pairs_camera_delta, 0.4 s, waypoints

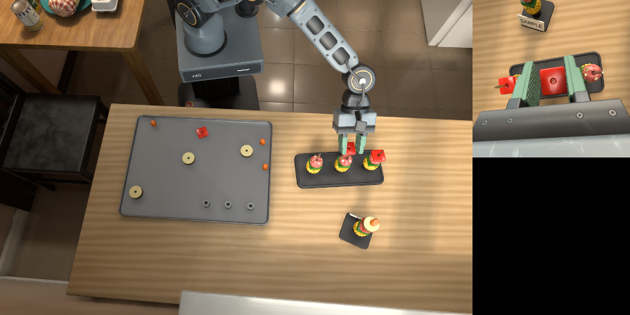R 311 -27 879, 5 91 41, -100 4 2, 34. Camera 1865, -4 -35 -94

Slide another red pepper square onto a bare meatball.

position x=+17 y=+5 z=+14 rotation rx=+0.0 ry=+0.0 rz=-0.8 grip=-6
